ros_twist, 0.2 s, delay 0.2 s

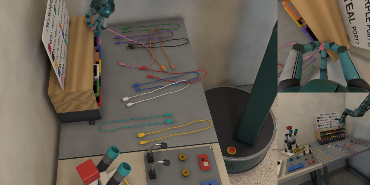R 614 325 218, 41 30 -86, 85 -46 25, 17, tips 0 -22 152, 9 5 153, -15 9 154. Base. Camera -121 1105 1058, 35 -51 -78, -86 -50 -6

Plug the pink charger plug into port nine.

twist: {linear: {x: 0.000, y: 0.000, z: 0.000}, angular: {x: 0.00, y: 0.00, z: 0.00}}
gripper: {position: 0.000}
thumb: {thumb_x: 0.000, thumb_y: 0.005, thumb_z: -0.001}
index: {index_x: -0.009, index_y: -0.004, index_z: 0.000}
middle: {middle_x: 0.000, middle_y: 0.000, middle_z: 0.000}
cmd_vel: {linear: {x: 0.000, y: 0.000}, angular: {z: 0.00}}
